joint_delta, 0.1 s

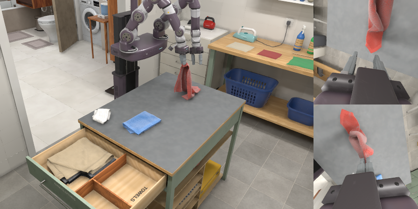R joints -27 29 -4 122 0 21 -51, 416 -11 1139, 18 9 -98, 96 -21 16, 6. L joints 12 39 -7 141 -60 -15 -38, 405 211 1063, 29 -17 -94, -96 -8 -29, 50. Torso joints 875. Base. Camera 1362 -1584 1911, -51 69 -52, 79 61 4

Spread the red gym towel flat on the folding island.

R508464489509501528480501 L550542496483353429590504 B500500500
